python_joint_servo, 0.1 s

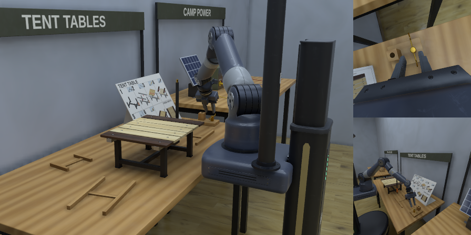R joints 51 61 61 -30 37 58, 423 -558 87, 1 -50 -87, -100 -3 1, 33. Torso joints 469. Base. Camera -316 1261 563, 44 -86 -26, -89 -46 0
arm.servo_j([0.891, 1.071, 1.059, -0.528, 0.654, 1.017])
arm.gripper.move(0.033)
torso.move(0.469)
base.move(0.000, 0.000, 0.000)

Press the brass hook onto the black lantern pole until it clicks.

arm.servo_j([0.891, 1.073, 1.055, -0.527, 0.656, 1.015])
